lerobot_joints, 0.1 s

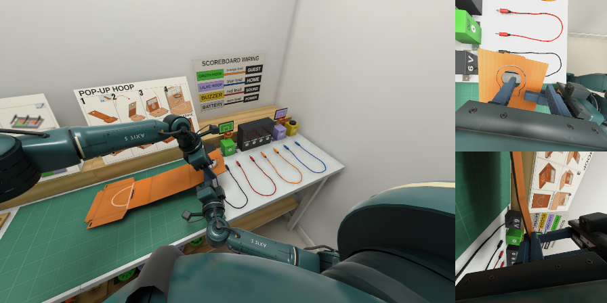R joints 5 16 -52 106 -72 -61 149, 478 -84 101, 99 -12 -1, 5 38 92, 2. L joints 91 6 -104 74 -72 58 -34, 480 -102 129, -5 -39 -92, -99 11 1, 60. Torso joints 432. Base. Camera 108 -29 545, 70 -26 -66, -34 -94 0
{"right_j1.pos": 5.2, "right_j2.pos": 15.7, "right_j3.pos": -51.5, "right_j4.pos": 106.4, "right_j5.pos": -71.6, "right_j6.pos": -60.8, "right_j7.pos": 149.2, "right_grip.pos": 2, "left_j1.pos": 91.0, "left_j2.pos": 6.0, "left_j3.pos": -103.6, "left_j4.pos": 74.3, "left_j5.pos": -72.0, "left_j6.pos": 57.6, "left_j7.pos": -33.7, "left_grip.pos": 55, "t1.pos": 431.7, "forward.pos": 0.0, "left.pos": 0.0, "turn_left.pos": 0.0}

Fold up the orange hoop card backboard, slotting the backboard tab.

{"right_j1.pos": 5.3, "right_j2.pos": 15.7, "right_j3.pos": -51.6, "right_j4.pos": 106.4, "right_j5.pos": -71.6, "right_j6.pos": -60.9, "right_j7.pos": 149.0, "right_grip.pos": 1, "left_j1.pos": 92.2, "left_j2.pos": 8.6, "left_j3.pos": -102.7, "left_j4.pos": 76.6, "left_j5.pos": -71.0, "left_j6.pos": 58.2, "left_j7.pos": -32.4, "left_grip.pos": 55, "t1.pos": 431.7, "forward.pos": -0.1, "left.pos": 0.2, "turn_left.pos": 0.0}
